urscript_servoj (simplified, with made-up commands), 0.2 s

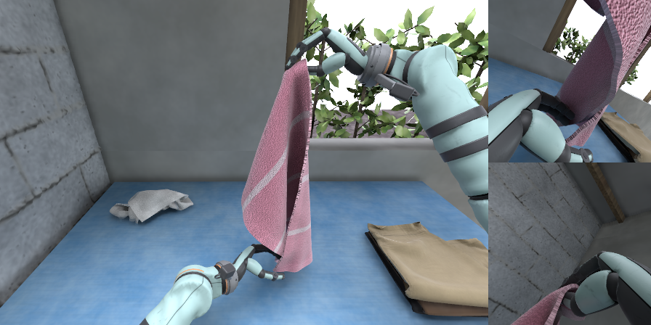R joints 82 45 -18 72 142 -59 -18, 588 -83 1352, 17 88 -45, 22 41 88, 0, tips 14 35 103, 18 42 104, 3 40 106. L joints 34 12 -28 93 63 -39 64, 527 -81 935, -7 -97 -24, -100 7 0, 45, tips 12 -11 104, 18 -68 105, 4 -68 105. Torso joints 240. Base. Head 0 20. Camera 158 -1 1394, 89 0 -46, 0 -100 0
right: servoj([1.4253, 0.7839, -0.3184, 1.2592, 2.4758, -1.0354, -0.3121])
right: rq_move(255)
right: set_thumb([0.014, 0.035, 0.103])
right: set_index([0.018, 0.042, 0.104])
right: set_middle([0.003, 0.040, 0.106])
left: servoj([0.6014, 0.2162, -0.4901, 1.6264, 1.1077, -0.6830, 1.1183])
left: rq_move(113)
left: set_thumb([0.012, -0.011, 0.104])
left: set_index([0.018, -0.068, 0.105])
left: set_middle([0.004, -0.068, 0.105])
set_torso([0.240])
set_base([0.000, 0.000, 0.0000])
set_head([0.0004, 0.3510])

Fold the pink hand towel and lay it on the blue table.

right: servoj([1.4262, 0.7842, -0.3182, 1.2587, 2.4768, -1.0366, -0.3120])
right: set_thumb([0.020, 0.071, 0.079])
right: set_index([0.016, 0.019, 0.090])
right: set_middle([0.005, 0.024, 0.096])
left: servoj([0.6033, 0.2193, -0.4947, 1.6244, 1.1069, -0.6776, 1.1206])
left: rq_move(112)
left: set_thumb([0.012, -0.010, 0.104])
